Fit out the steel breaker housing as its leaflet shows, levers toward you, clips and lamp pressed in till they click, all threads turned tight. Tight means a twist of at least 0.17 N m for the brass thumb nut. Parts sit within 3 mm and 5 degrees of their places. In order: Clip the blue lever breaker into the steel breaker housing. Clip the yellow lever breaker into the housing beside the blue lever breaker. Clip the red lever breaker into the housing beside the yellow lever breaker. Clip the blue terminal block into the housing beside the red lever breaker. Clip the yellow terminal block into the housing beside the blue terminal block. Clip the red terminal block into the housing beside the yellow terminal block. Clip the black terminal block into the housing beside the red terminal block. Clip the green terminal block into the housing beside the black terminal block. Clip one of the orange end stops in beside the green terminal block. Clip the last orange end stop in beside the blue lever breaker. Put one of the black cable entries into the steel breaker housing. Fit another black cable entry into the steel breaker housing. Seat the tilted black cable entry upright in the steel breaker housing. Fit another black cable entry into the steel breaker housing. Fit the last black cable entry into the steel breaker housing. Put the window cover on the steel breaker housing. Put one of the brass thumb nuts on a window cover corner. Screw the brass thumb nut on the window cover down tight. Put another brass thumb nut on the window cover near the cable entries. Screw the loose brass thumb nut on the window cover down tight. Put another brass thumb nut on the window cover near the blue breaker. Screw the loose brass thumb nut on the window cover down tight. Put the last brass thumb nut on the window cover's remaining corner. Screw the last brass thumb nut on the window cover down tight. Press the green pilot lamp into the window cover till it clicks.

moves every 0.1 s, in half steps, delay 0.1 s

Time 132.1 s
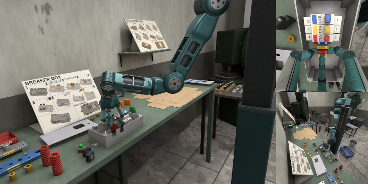C515 R466593452502600507536506407023t500477653i523513652m491505647e536543441

R504526497
R506528497
hold
hold
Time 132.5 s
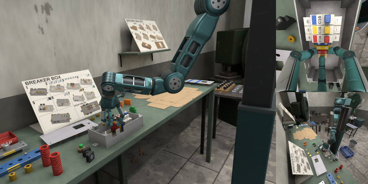C515 R467593452502600508536506407023t500477653i523513651m491505647e536543441

hold
R503518495
R502508498
R500502498
R500498500t500509496i489494496
